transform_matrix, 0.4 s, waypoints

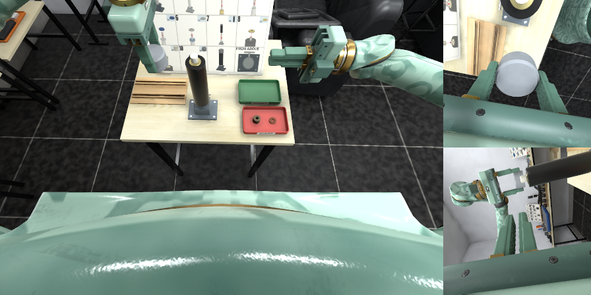R 461 -117 1027, 1 100 -1, -1 -1 -100, 7. L 472 155 1019, 0 1 -100, -100 2 0, 54. Base. Head 0 69. Camera 132 0 1321, 36 0 -93, 0 -100 0
right matrix: 1.000 -0.006 0.005 0.461 -0.005 -0.007 1.000 -0.117 -0.006 -1.000 -0.007 1.027; gripper: 0.007
left matrix: -0.022 -1.000 -0.002 0.472 -1.000 0.022 0.010 0.155 -0.010 0.002 -1.000 1.019; gripper: 0.054
base: 0.000 0.000 0.000
head: 0.001 1.198

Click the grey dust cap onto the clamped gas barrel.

right matrix: 1.000 -0.005 0.005 0.461 -0.005 -0.007 1.000 -0.118 -0.005 -1.000 -0.008 1.027; gripper: 0.009
left matrix: -0.022 -1.000 0.001 0.484 -1.000 0.022 0.009 0.076 -0.009 -0.001 -1.000 1.039; gripper: 0.045
